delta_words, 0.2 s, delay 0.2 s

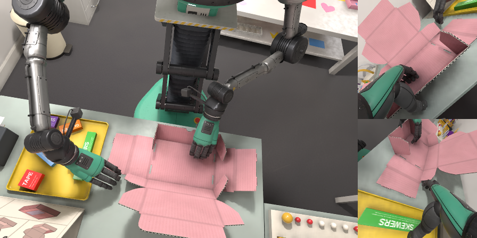R -200 728 162, -19 98 8, 92 20 -34, 96, tips 15 -36 106, 21 129 107, 4 131 108, -13 130 104, -31 125 83. L 141 747 255, 1 100 -3, 29 3 96, 63, tips 15 -8 124, 21 -87 125, 4 -86 125, -13 -86 122, -28 -88 109. Base. Camera 1524, 9 90 42, 99 -10 0

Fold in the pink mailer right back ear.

R right 39 down 11 away 21 tipnear 1 cw 2 tipright 1t500500500i499500500m500500500r501500500l500500500 L right 1 down 7 away 3 tipaway 1 close 1t500501500i500501500m501501502r500500500l500500499 B500500500
